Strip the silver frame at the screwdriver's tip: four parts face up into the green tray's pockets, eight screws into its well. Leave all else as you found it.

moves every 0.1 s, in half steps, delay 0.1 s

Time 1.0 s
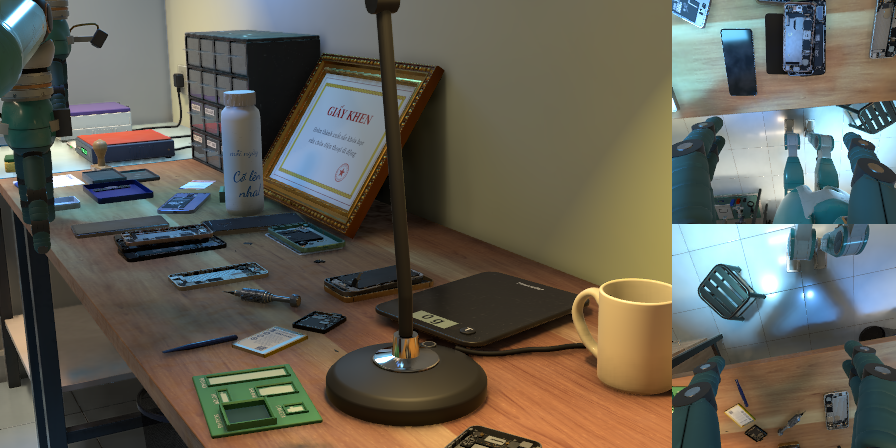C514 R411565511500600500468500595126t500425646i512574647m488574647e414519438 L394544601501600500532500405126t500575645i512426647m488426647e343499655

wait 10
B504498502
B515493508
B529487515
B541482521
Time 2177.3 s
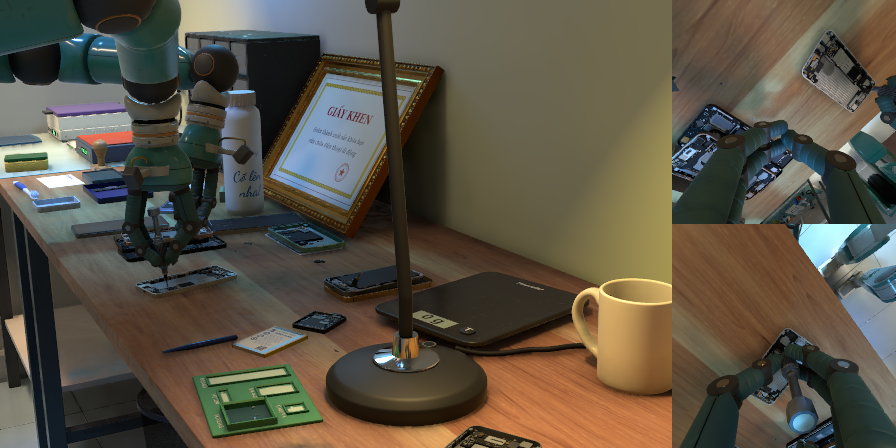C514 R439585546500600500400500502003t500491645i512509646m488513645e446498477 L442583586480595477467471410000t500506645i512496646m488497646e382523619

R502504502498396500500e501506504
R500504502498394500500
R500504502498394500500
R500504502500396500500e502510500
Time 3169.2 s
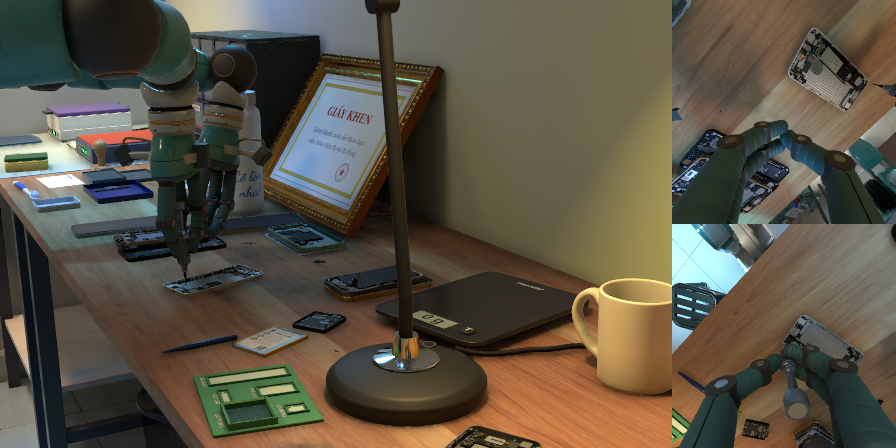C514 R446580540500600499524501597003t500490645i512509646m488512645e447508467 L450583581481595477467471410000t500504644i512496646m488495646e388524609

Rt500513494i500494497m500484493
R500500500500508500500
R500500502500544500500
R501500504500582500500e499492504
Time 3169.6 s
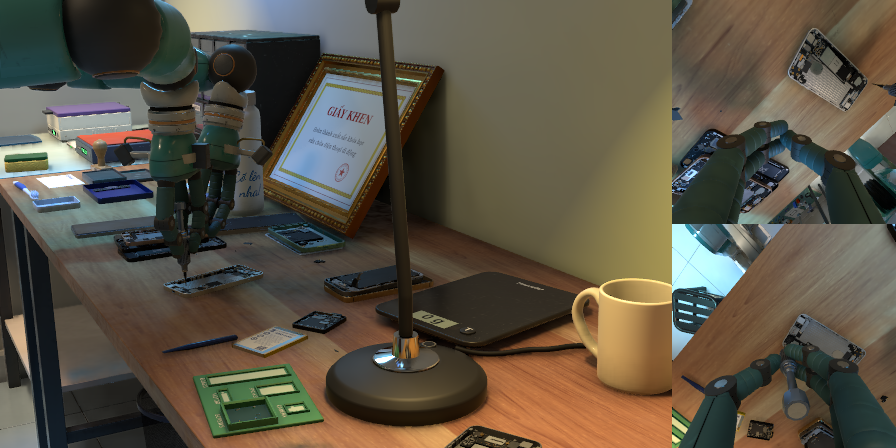C514 R446580540500600499531501595004t500489645i512509646m488512645e447508467 L450583581481595477467471410000t500504644i512496646m488495646e388524609

R503500504500600500500
R502498502502604500500t500516492i500492497m500483492
R502502500500604500500t500518491i500490496m500481491
R502500502500606500500t500520489i500488495m500480490e500496502
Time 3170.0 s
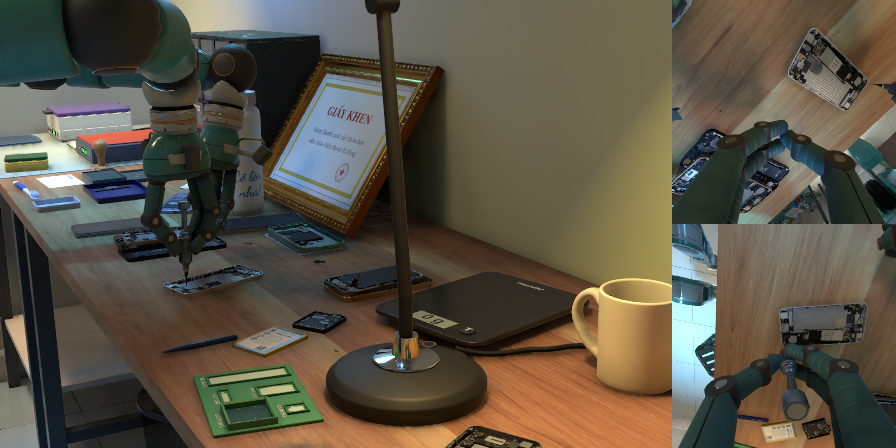C514 R446580541500600500586500551004t500490645i512509646m488512645e447507468 L450583581480595477467471410000t500504644i512496646m488495646e388524608

R502500502500606500500
R504498499500606498500
R504498499500606498500e500494498
R502500500500606500500
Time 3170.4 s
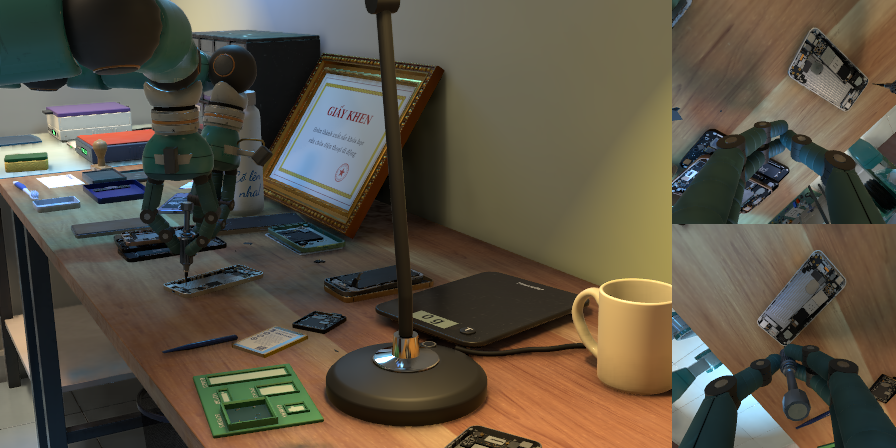C514 R447580541500600500599500485003t500490645i512509646m488512645e447507468 L450583581481595477467471410000t500504644i512496646m488495646e388524609

R502500498500606500500
R504500497500598500500e499494496
R502506500500562500500
R500510502500524500500
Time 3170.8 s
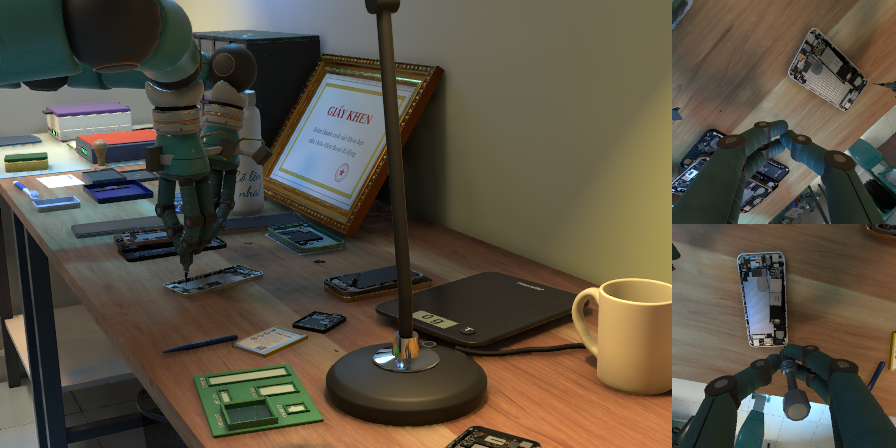C514 R448581541500600499557500418003t500490645i512509646m488512645e447506468 L450583581481595477467471410000t500504644i512496646m488495646e388525609

R498510502t500517491i500491496m500481491
R500510500t500513494i500494498m500484493
hold
R500506500
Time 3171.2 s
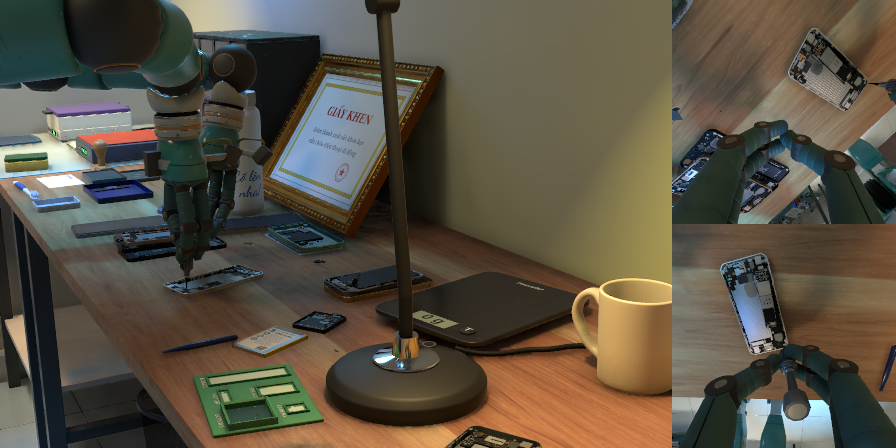C514 R447583541499600499553500415004t500490645i512509646m488512645e447507469 L450583581481595477467471410000t500504644i512496646m488495646e388525609

hold
R500504500
Rt500516492i500492496m500483492
Rt500518491i500490496m500481491
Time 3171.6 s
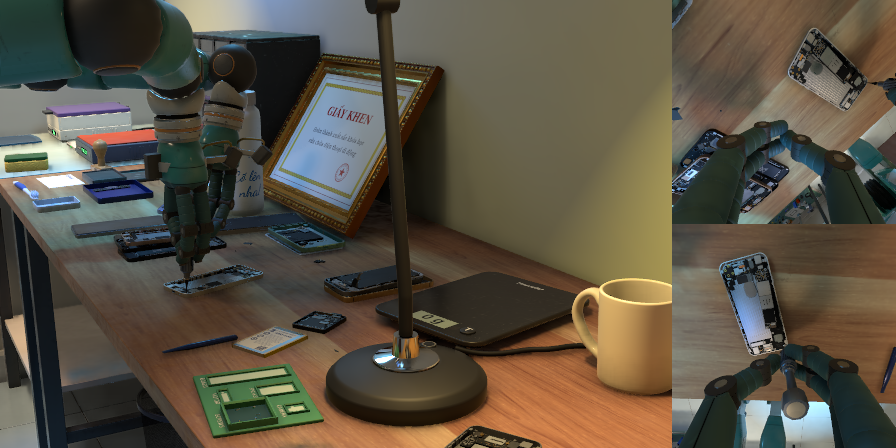C514 R448583541500600500553500415004t500489645i512509646m488512645e447507469 L450583581481595477467471410000t500504644i512496646m488495646e388525609

Rt500520489i500488495m500480490
hold
hold
R500500500i500489495
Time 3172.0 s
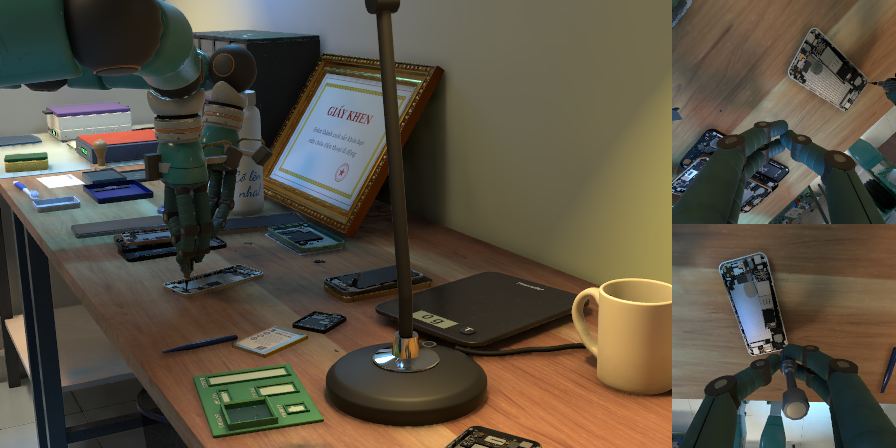C514 R448583541500600499553500415003t500490645i512508646m488512645e447507469 L450583581481595477467471410000t500504644i512496646m488495646e388525609

R500496500
R500496500
Rt500514493i500493497m500484493
Rt500513494i500494498
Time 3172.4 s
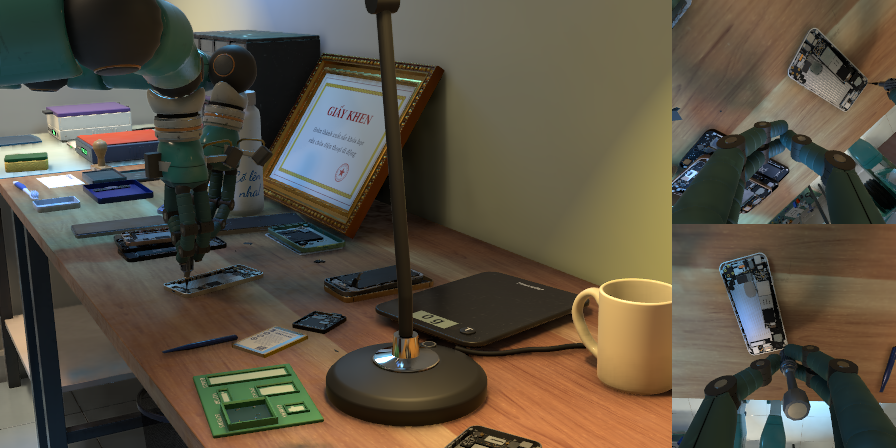C514 R448583541500600499553500415003t500490645i512509646m488512645e447507469 L450583581480595477467471410000t500504644i512496646m488495646e388525609

R500502500
R500504500
R500504500
R500504500
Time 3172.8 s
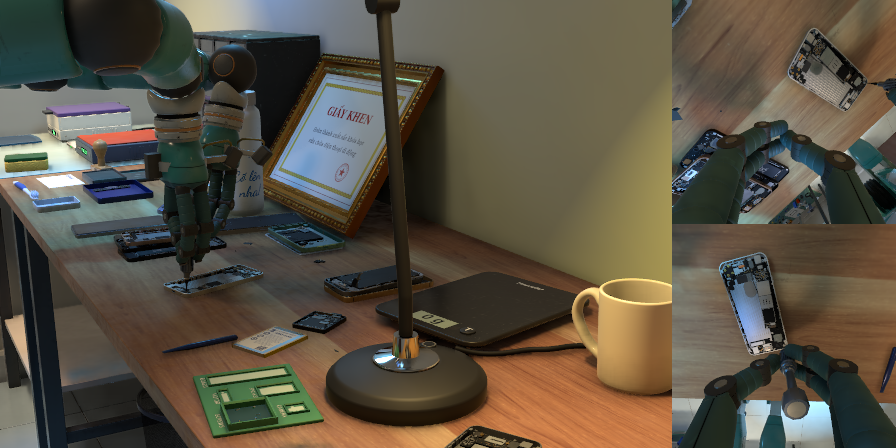C514 R448583541500600499553500415004t500489645i512509646m488512645e447507469 L450583581481595477467471410000t500504644i512496646m488495646e388525609

R500504500
hold
hold
Rt500516492i500492496m500483492
R500500500t500519490i500489495m500481491
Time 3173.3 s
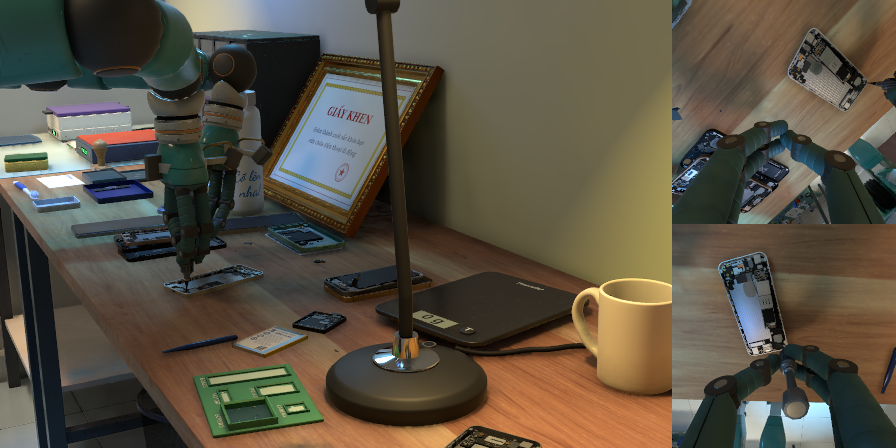C514 R448583541500600499553500415004t500489645i512509646m488512645e447507469 L450583581481595477467471410000t500504644i512496646m488495646e388525609

R500496500t500520489m500480490
R500492500t500518491i500491496m500482492
R500494502t500514494i500494498m500485494
hold
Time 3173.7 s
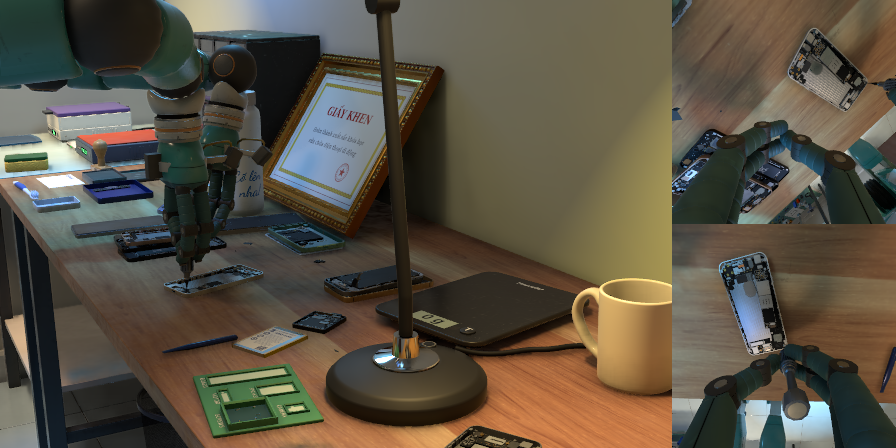C514 R448582541500600499553500415004t500490645i512509646m488512645e447507469 L450583581480595477467471410000t500504644i512496646m488495646e388525609

R500502502
R500504500m500484493
R500504500
R500504500
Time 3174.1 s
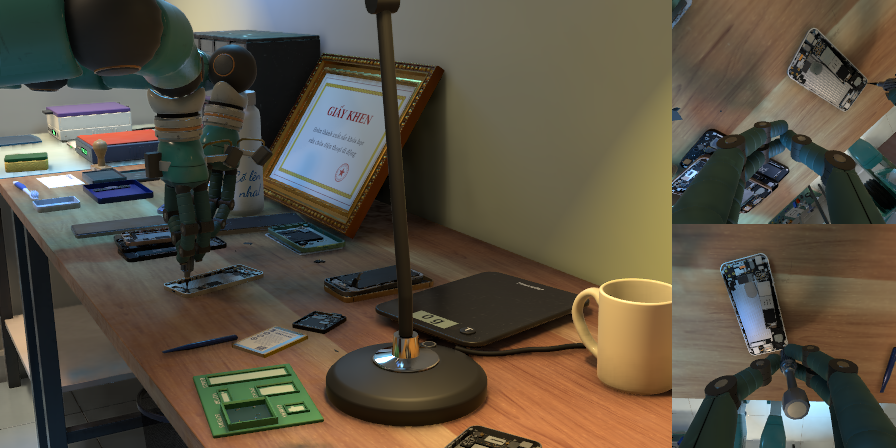C514 R448583541500600499553500415004t500489645i512509646m488512646e447507469 L450583581481595477467471410000t500504644i512496646m488495646e388525609

R500506500
Rt500515493i500492497
Rt500517492i500491496m500482492
R500506498500500500500t500519490i500489495m500480491
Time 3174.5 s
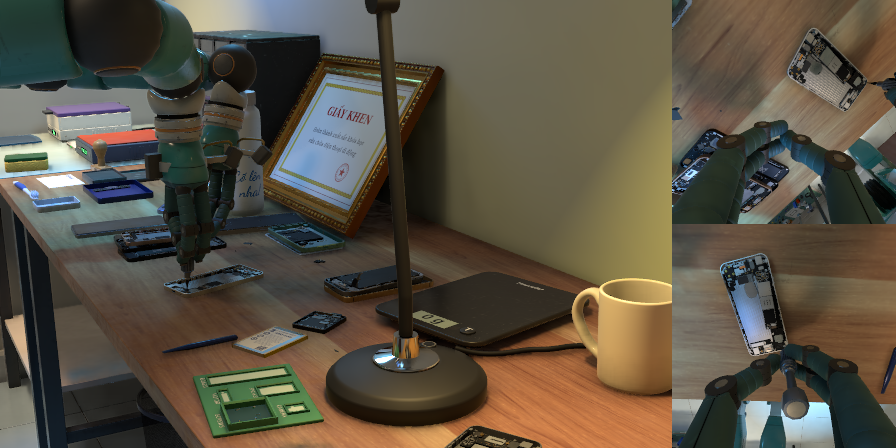C514 R448583541500600500553500415004t500489645i512509646m488512646e447507469 L450583581481595477467471410000t500504644i512496646m488495646e388525609

Rt500520489i500488494m500480490
hold
Ri500489495
hold
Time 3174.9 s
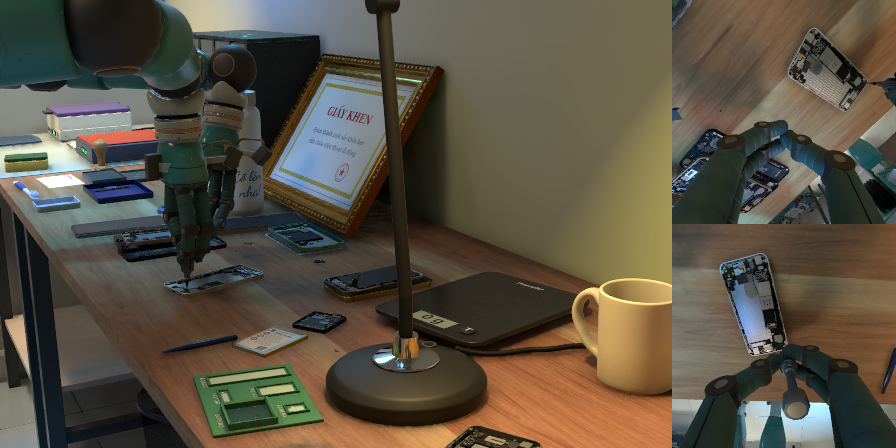C514 R448583541500600500553500415003t500490645i512508646m488512645e447507469 L450583581481595477467471410000t500504644i512496646m488495646e388525609

R500504500
R500498500
R498494500
Rt500517491i500491496m500482492
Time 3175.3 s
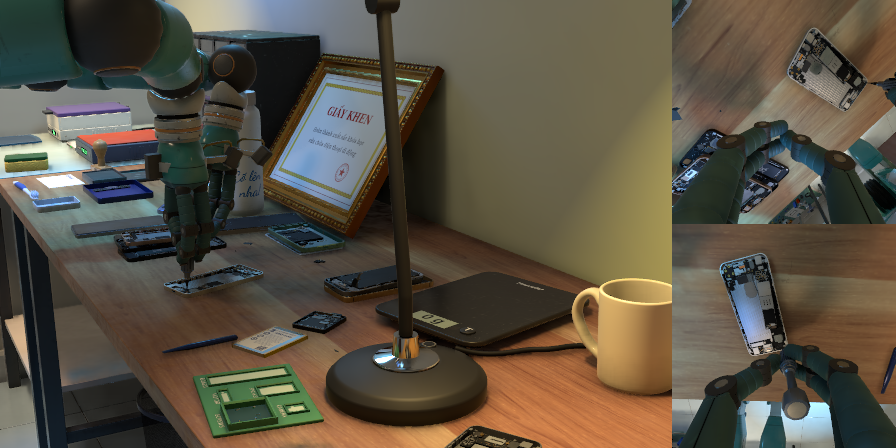C514 R448583541500600499553500415003t500490645i512508646m488512645e447507469 L450583581480595477467471410000t500504644i512496646m488495646e388525609

Rt500513494i500494498m500485494
R500500500
R500502500
R500504500i500493497m500484493
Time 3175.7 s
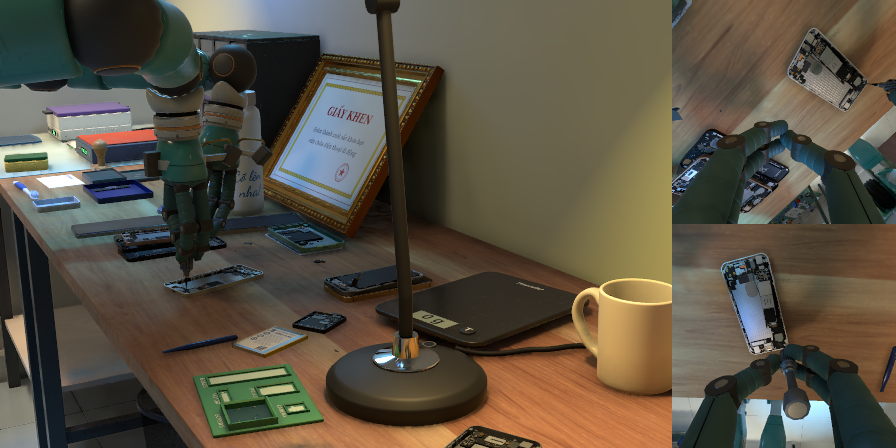C514 R447582541500600500553500415004t500490645i512509646m488512646e447507469 L450583581481595477467471410000t500504644i512496646m488495646e388525609

R500506500
hold
R500504500
Rt500516492i500492496m500483492
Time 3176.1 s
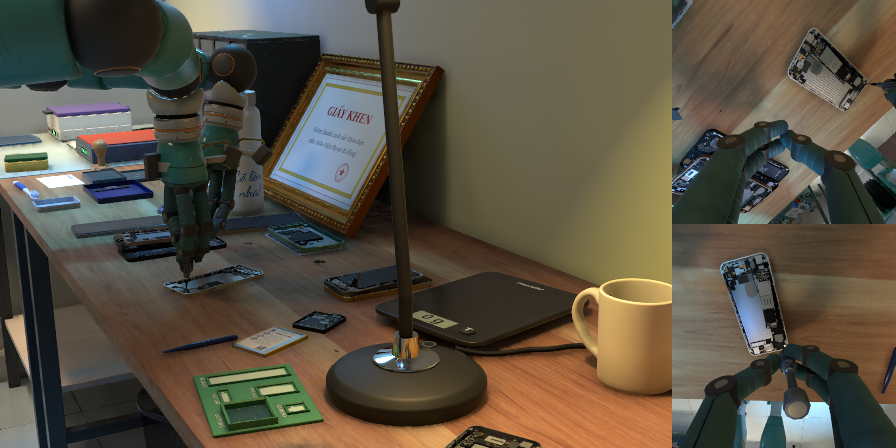C514 R447583541500600500553500415004t500489645i512509646m488512646e447507469 L450583581481595477467471410000t500504644i512496646m488495646e388525609

Rt500518490i500490495m500481491
R500504498t500520489i500488495m500480490
hold
hold
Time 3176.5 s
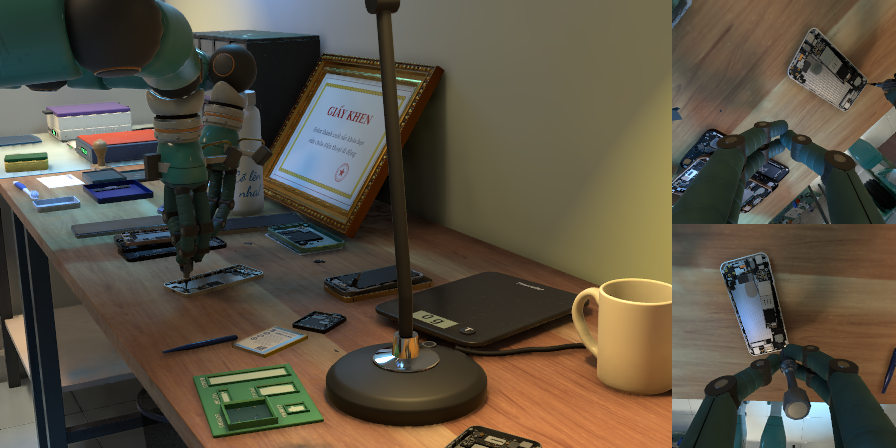C514 R447583541500600500553500415003t500490644i512509646m488512645e447507469 L450583581481595477467471410000t500504644i512496646m488495646e388525609

R500500500
R500496500
R502496500
Rt500514493i500493497m500484493
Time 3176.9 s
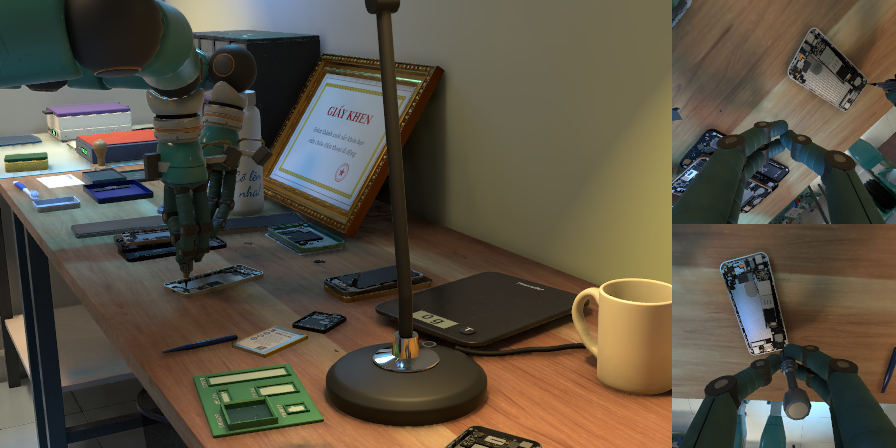C514 R447583541500600500553500415003t500490645i512509646m488512645e447507469 L450583581480595477467471410000t500504644i512496646m488495646e388525609

R500500500t500513494i500494498
R500502500
R500504500i500494497m500485493
R500504500
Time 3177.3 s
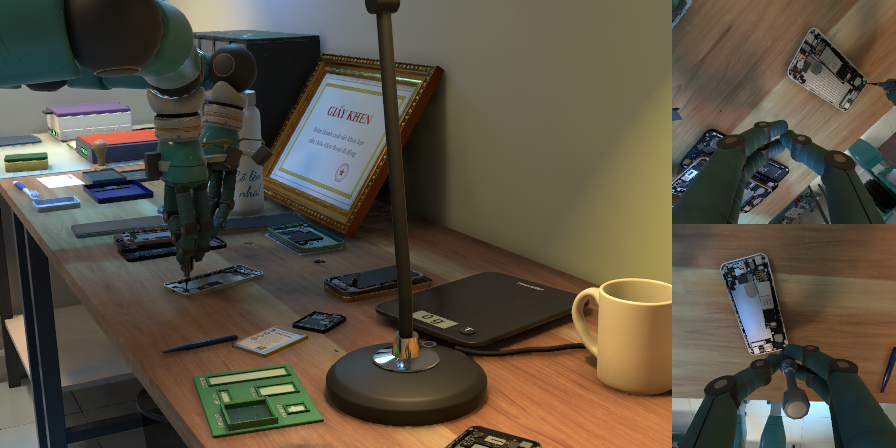C514 R448583541500600500553500415004t500489645i512509646m488512645e447507469 L450583581481595477467471410000t500504644i512496646m488495646e388525609

R500504500
R500506500
Rt500516492i500492497m500483493
Rt500518491i500490496m500482492
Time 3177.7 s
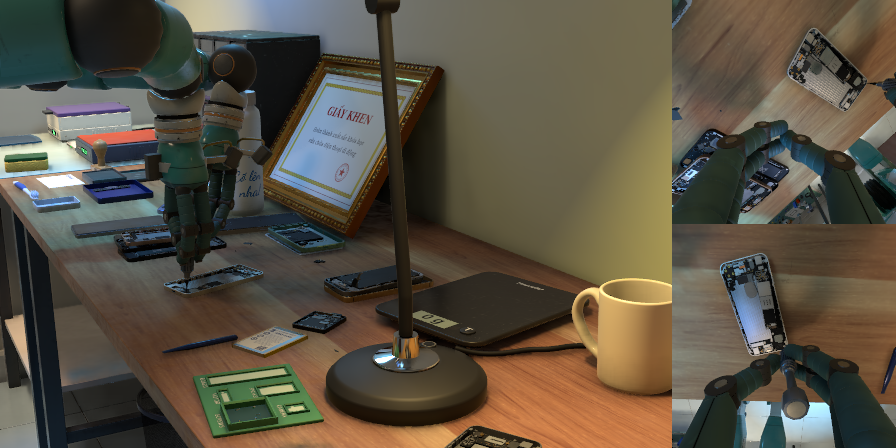C514 R448583541500600500553500415004t500489645i512509646m488512645e447508469 L450583581481595477467471410000t500504644i512496646m488495646e388525609

Rt500520489i500488495m500480491
hold
R500504498500496500500i500489495
R498504500500470500500e500498498
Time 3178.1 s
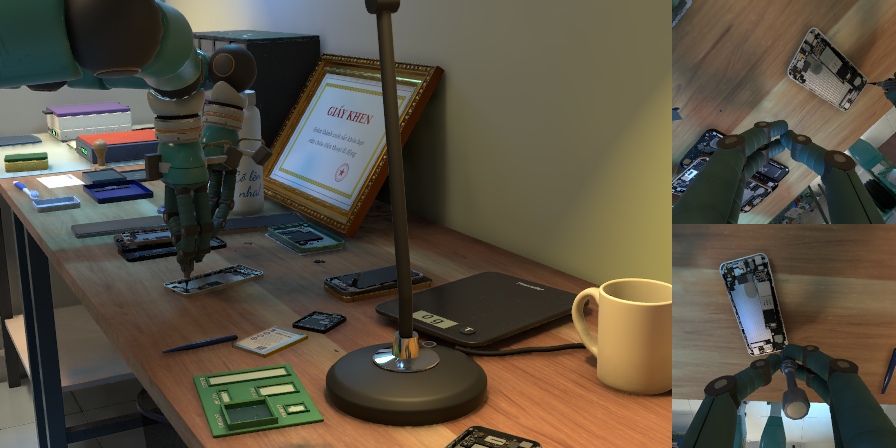C514 R448583541500600500553500415003t500490644i512508646m488512645e447508469 L450583581481595477467471410000t500504644i512496646m488495646e388525609

R498504500500442500500
R496504503500418500500
R496504501500404500500e500504500
R496504501500396500500
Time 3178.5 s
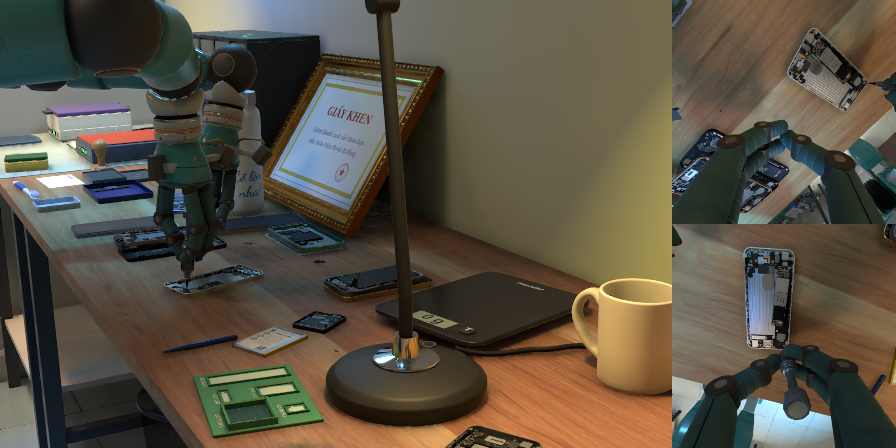C514 R447583542500600500580500440003t500490644i512508646m488512645e447508469 L450583581481595477467471410000t500504644i512496646m488495646e388524609

R496504501498396500500
R496504501498396500500e500500502
R498504498500396500500
R497504496500396502500
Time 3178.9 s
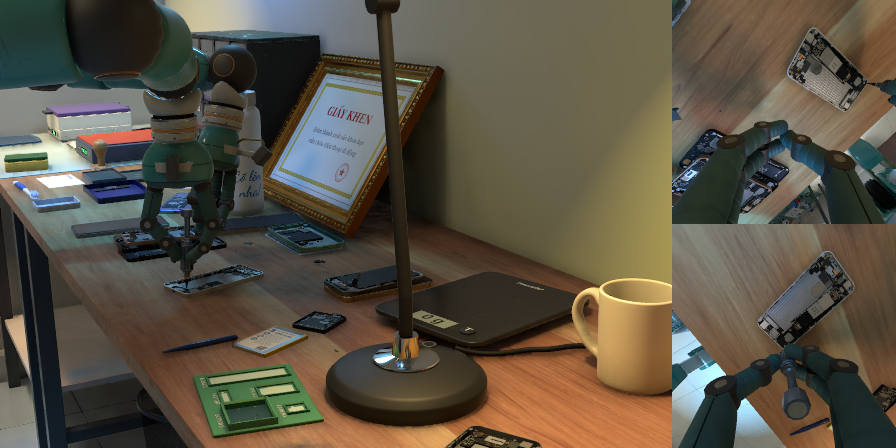C514 R446583542500600500598500521003t500490644i512508646m488512645e447508469 L450583581480595477467471410000t500504644i512496646m488495646e388525609

R497504496500402502500e500502498
R498504498500438500500
R500504500500476500500
hold
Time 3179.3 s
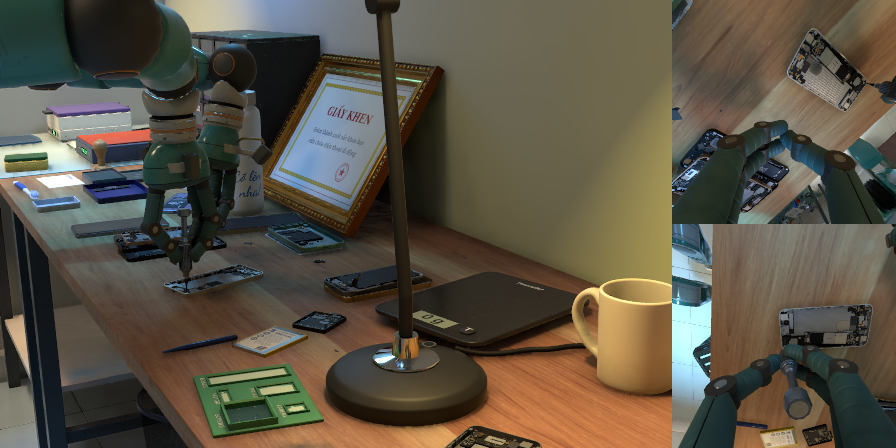C514 R446583541500600500572500569003t500490644i512508646m488512645e447508469 L450583581481595477467471410000t500504644i512496646m488495646e388524608

hold
R500504498
hold
hold
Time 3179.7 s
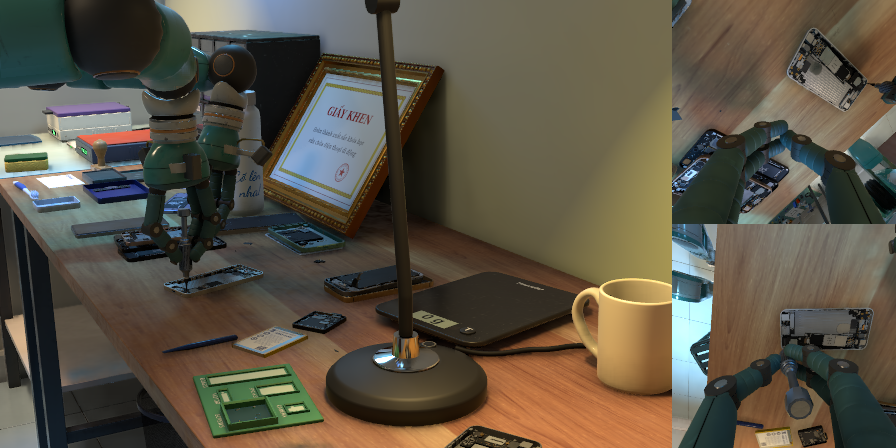C514 R446583541500600500572500570003t500490644i512509646m488512645e447508469 L450583581481595477467471410000t500504644i512496646m488495646e388524608

hold
hold
hold
R500504500500494500500
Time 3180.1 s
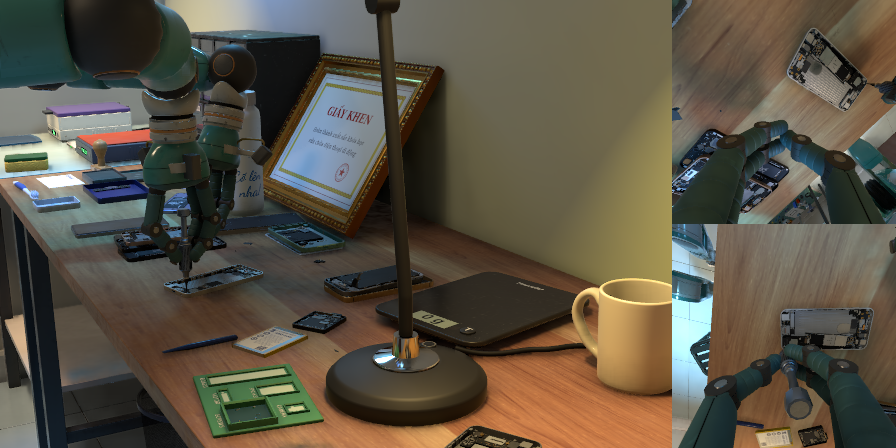C514 R446583541500600500572500570003t500490644i512509646m488512645e447508468 L450583581481595477467471410000t500504644i512496646m488495646e388524608

R500504498500470500500
R498504498498442500500
R497504496498418500500
R499504496500402500500e500500500
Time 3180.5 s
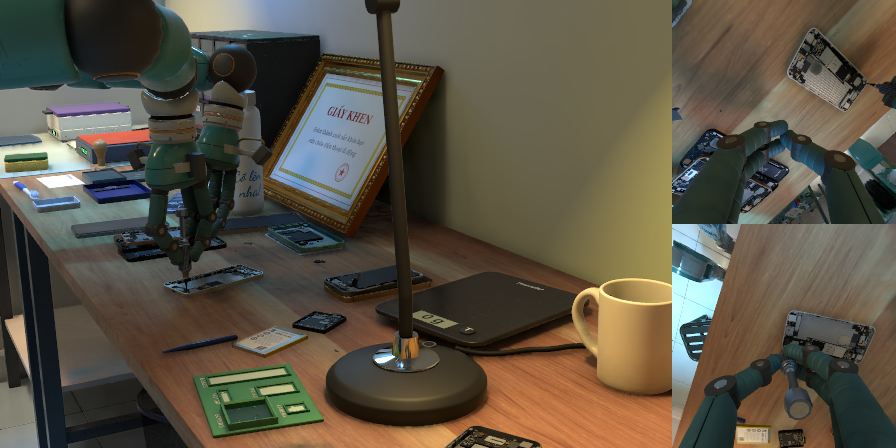C514 R446583541500600500541500591003t500490644i512509646m488512645e447509468 L450583581481595477467471410000t500504644i512496646m488495646e388524608

R499504496500396500500
R499504496500394500500
R501504496500396500500
R503504495498396500500e500500498
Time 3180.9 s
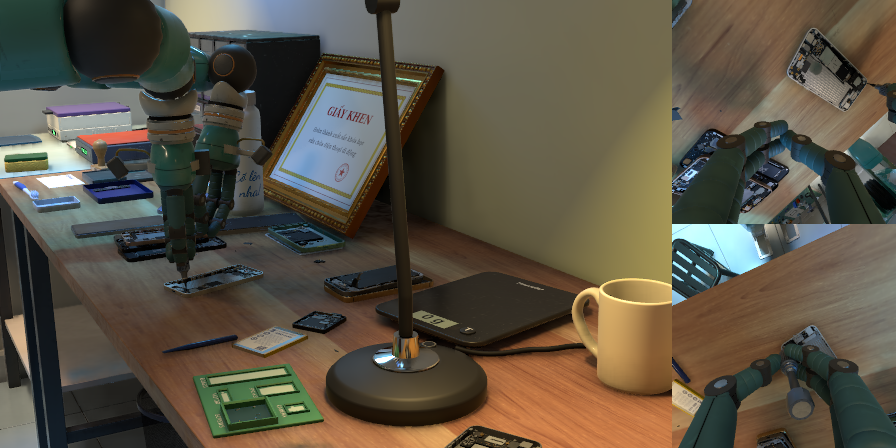C514 R446583540500600500467500594003t500490644i512509646m488512645e447509467 L450583581481595477467471410000t500504644i512496646m488495646e388524608

R501504496498394500500
R502504498498402502500
R502500500500438502500
R502498500500476500500
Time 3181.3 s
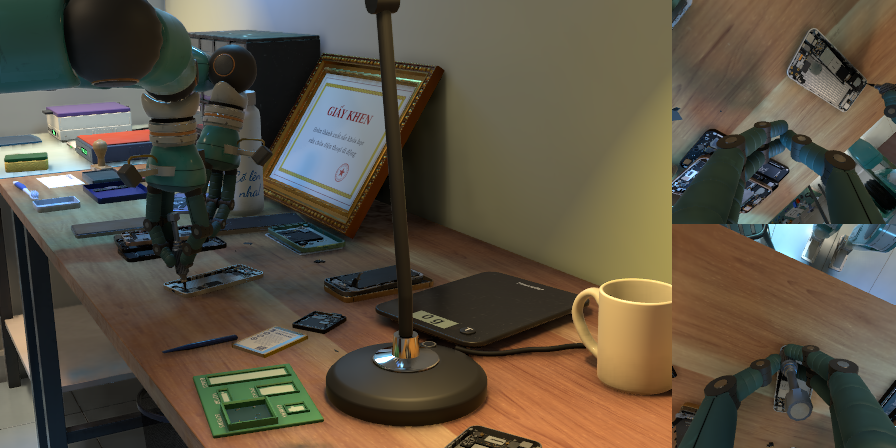C514 R446584540499600500417500555003t500490644i512509646m488512645e447510467 L450583581480595477467471410000t500504644i512496646m488495646e388524608

Rt500517491i500491496m500481491
Rt500513494i500494498m500484493
hold
R498496500
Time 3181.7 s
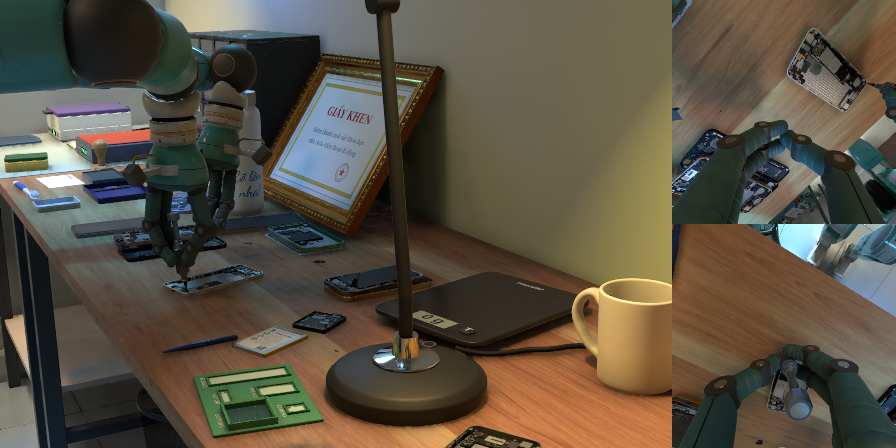C514 R446583540500600500416500554004t500490645i512509646m488512645e447510467 L450583581481595477467471410000t500504644i512496646m488495646e388524608

R498492500
R500492500
hold
R500498502
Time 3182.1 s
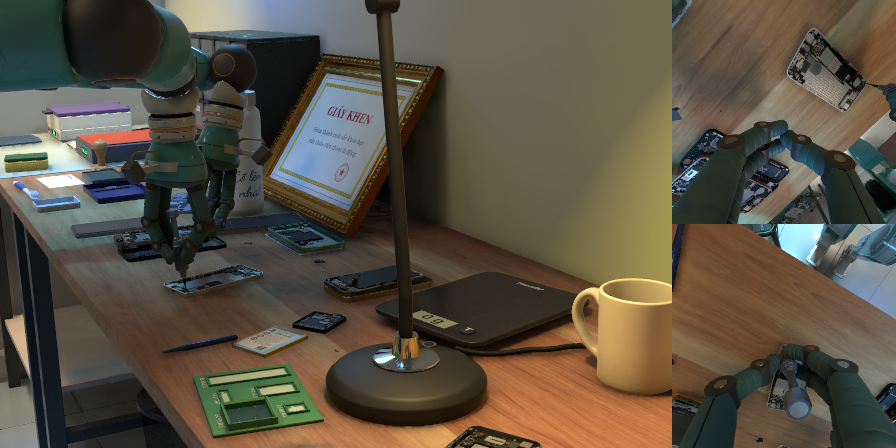C514 R446582540500600500416500554004t500490645i512509646m488512645e447509467 L450583581481595477467471410000t500504644i512496646m488495646e388524608

R498500502
R498502502
R498504502
R500504500
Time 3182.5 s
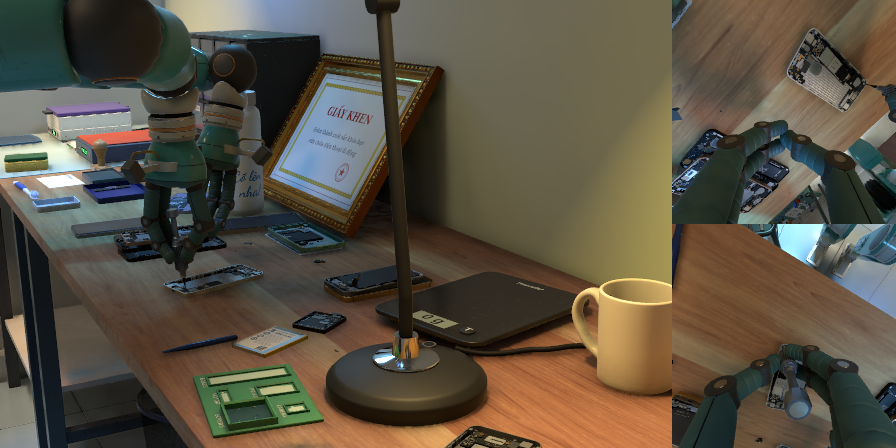C514 R446583540500600500416500554004t500490645i512509646m488512645e447509467 L450583581481595477467471410000t500504644i512496646m488495646e388524608

R500504500
R500504500
hold
R500504500t500514493i500492497
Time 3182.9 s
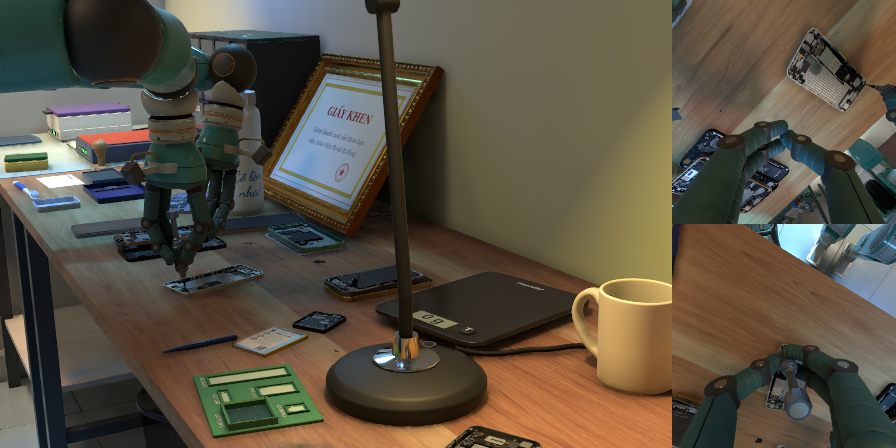C514 R446583540500600500416500554004t500490645i512509646m488512645e447510467 L450583581481595477467471410000t500504644i512496646m488495646e388524608

Rt500517492i500490496m500482492
Rt500519491i500489495m500480491
R500504498t500520490i500488495m500479490
R500504498500496500500
R502504498500472500500e500496500
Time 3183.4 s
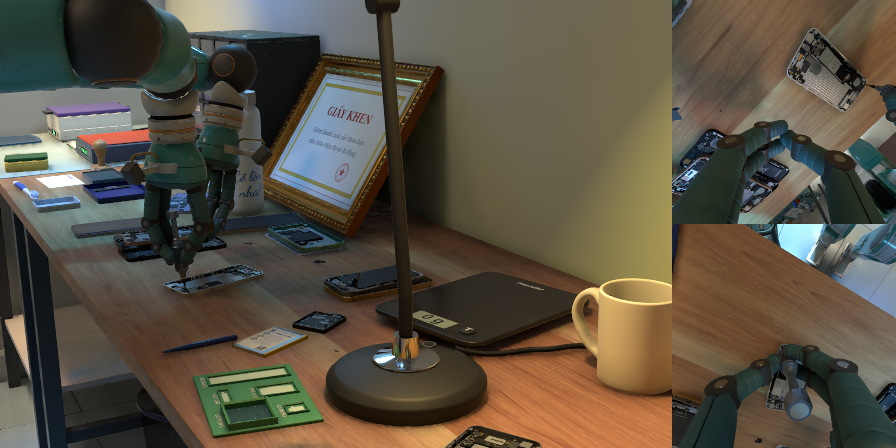C514 R446583540500600500415500553003t500490645i512509646m488512645e447510467 L450583581481595477467471410000t500504644i512496646m488495646e388524608

R502504500500442500500
R502504500500416500500
R504504499498402500500
R504504499498396500500e500500502
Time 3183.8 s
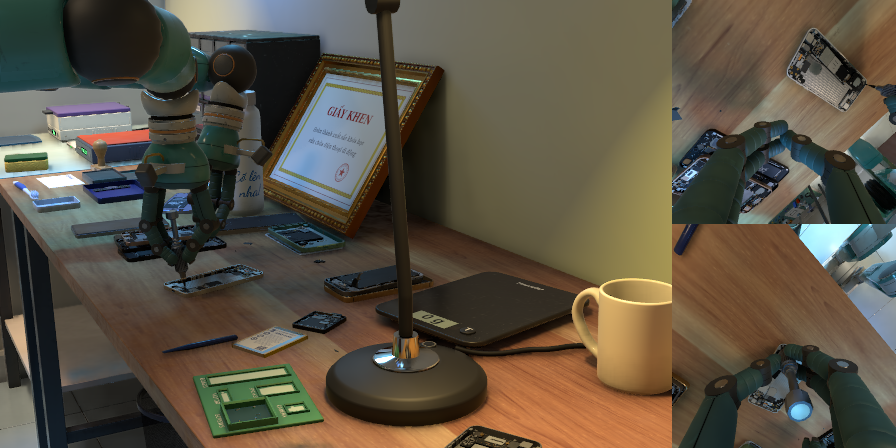C514 R446583540500600500401500510003t500490645i512508646m488512645e447510467 L450583581481595477467471410000t500504644i512496646m488495646e388524608

R502504500500396500500
R502504500500396500500
R504504501500394500500e500504500
R502504502498394500500
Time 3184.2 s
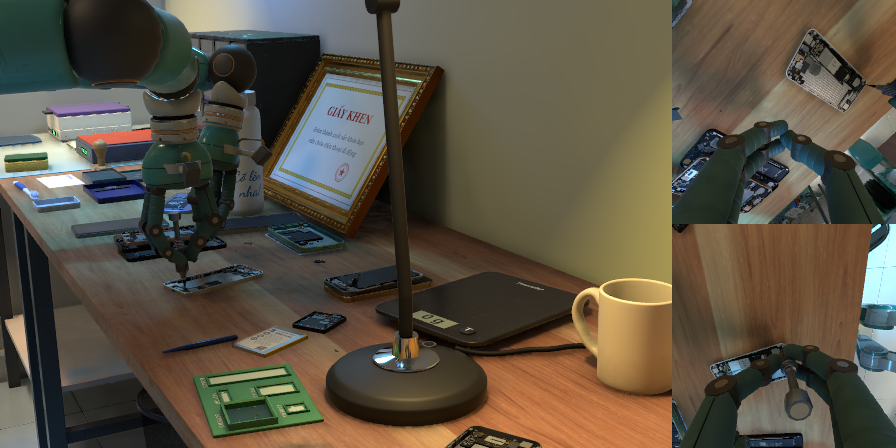C514 R447583540500600500421500439003t500490645i512508646m488512645e448510467 L450583581481595477467471410000t500504644i512496646m488495646e388524609

R502504502498402500500
R500504502500438500500
R500502500500476500500
hold
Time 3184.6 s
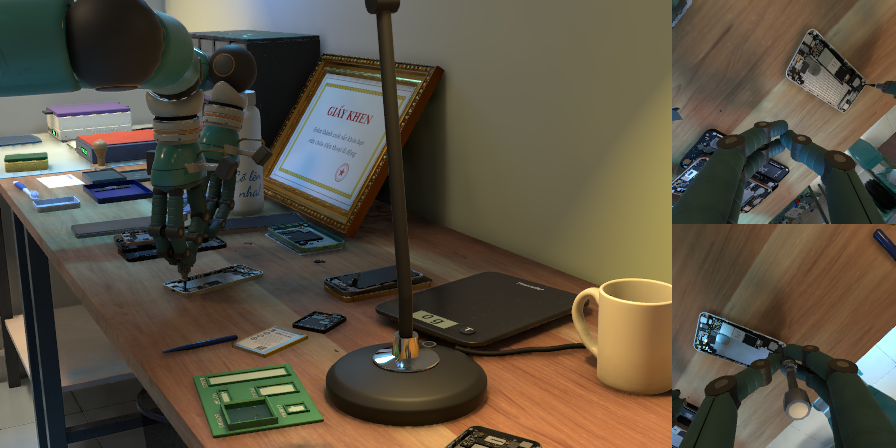C514 R447583541500600500464500407003t500490645i512508646m488512645e448511468 L450583581481595477467471410000t500504644i512496646m488495646e388524608

Rt500517491i500490495m500481491
Rt500519490i500488495m500479490
R500498500
R500494500e500492498
Rt500517491i500490496m500481491e500492498
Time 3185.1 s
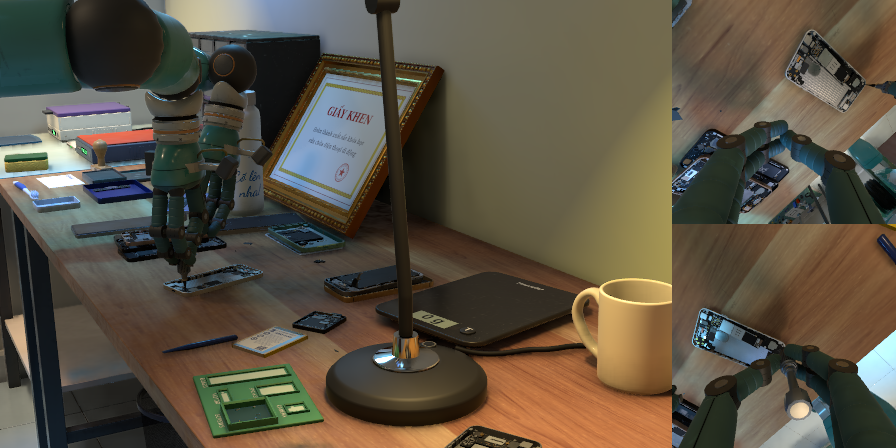C514 R447583541500600499466499406003t500490645i512508646m488512645e448510468 L450583581481595477467471410000t500504644i512496646m488495646e388524608

R500496500t500513494i500494497m500484493
R502498502
R503498504
R501502504
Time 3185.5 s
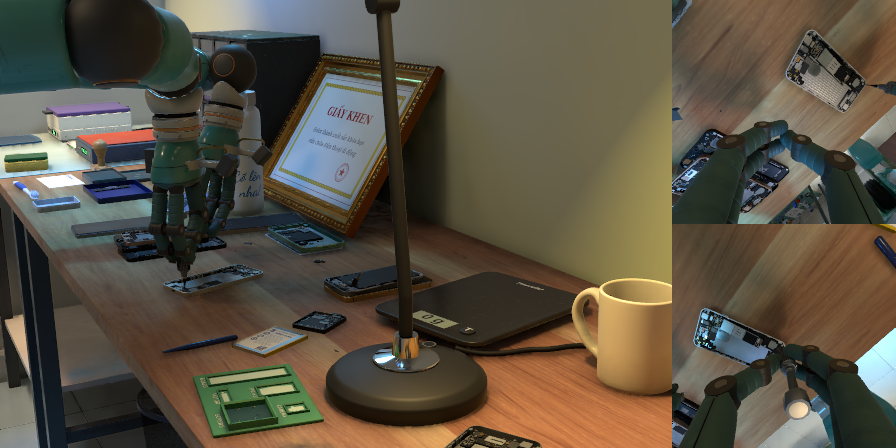C514 R447582541500600499466499406004t500490645i512509646m488512645e447510468 L450583581481595477467471410000t500504644i512496646m488495646e388524609

hold
R500504500
R500504498
R500504498
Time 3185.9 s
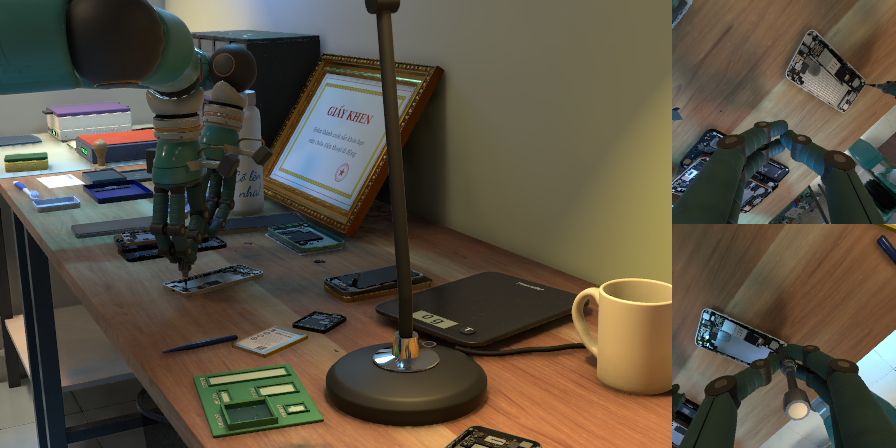C514 R447583541500600500466500406004t500490645i512509646m488512645e448510468 L450583581481595477467471410000t500504644i512496646m488495646e388524609

R500506500t500514493i500492497
Rt500517492i500491496m500482492
Rt500519490i500489495m500480490
Rt500520490i500488495m500479490
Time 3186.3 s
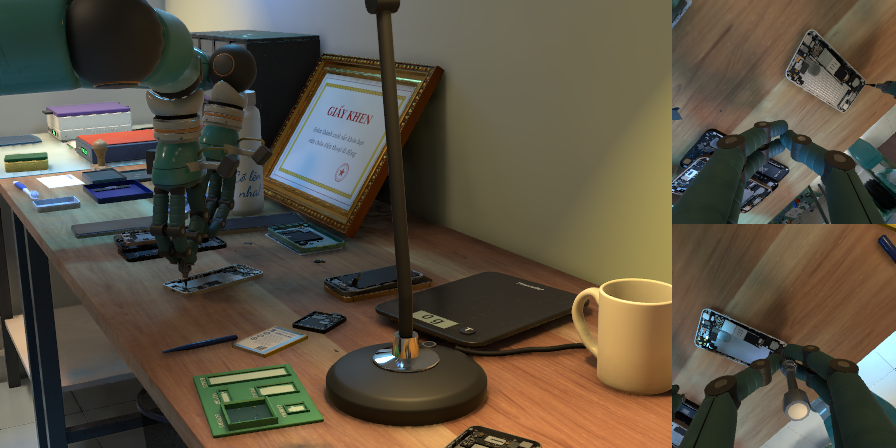C514 R447583541500600500466500406004t500490645i512509646m488512645e448510468 L450583581481595477467471410000t500504644i512496646m488495646e388524609

hold
hold
hold
hold
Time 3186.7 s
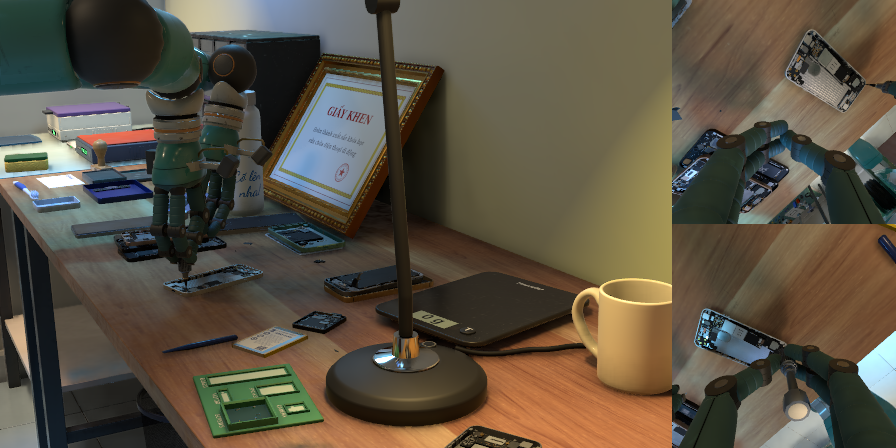C514 R447583541500600500466500406003t500490645i512508646m488512645e448510468 L450583581481595477467471410000t500504644i512496646m488495646e388524609

hold
hold
hold
hold
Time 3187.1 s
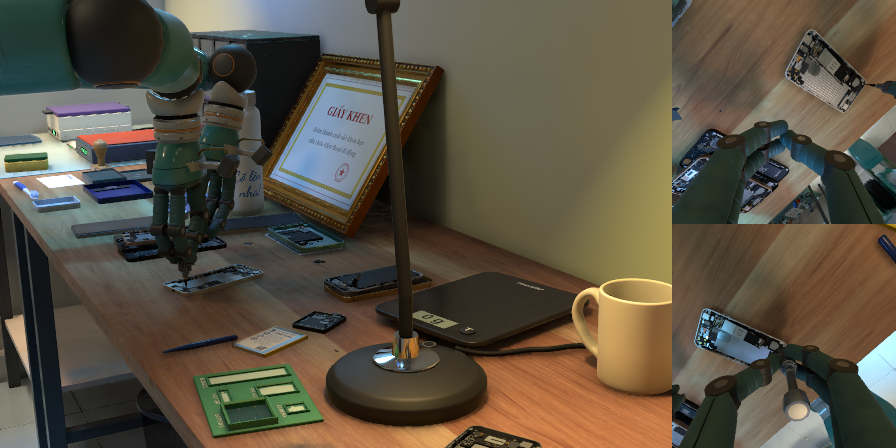C514 R447583541500600500466500406003t500490645i512508646m488512645e448510468 L450583581481595477467471410000t500504644i512496646m488495646e388524609

hold
R500500498
R500496498
R500496500
